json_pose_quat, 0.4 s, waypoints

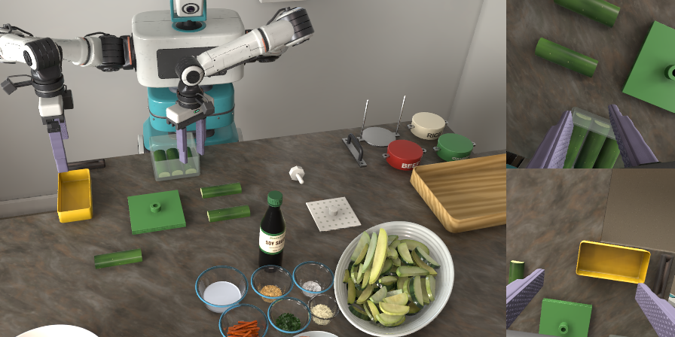R 460 -353 211, 0 0 -100, -100 -7 0, 128. L 375 -30 105, 0 -1 -100, 57 -82 0, 51. Base. Camera 1623 -128 1022, -77 17 -61, 19 98 3
{"right": {"position": [0.460, -0.353, 0.211], "rotation": [0.001, 0.732, -0.681, 0.002], "gripper": 0.128}, "left": {"position": [0.375, -0.030, 0.105], "rotation": [0.003, 0.955, 0.296, -0.003], "gripper": 0.051}, "base": [0.000, 0.000, 0.000]}

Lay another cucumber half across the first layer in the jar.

{"right": {"position": [0.460, -0.353, 0.212]}, "left": {"position": [0.473, 0.023, 0.090], "rotation": [-0.002, 0.831, 0.557, -0.001]}}
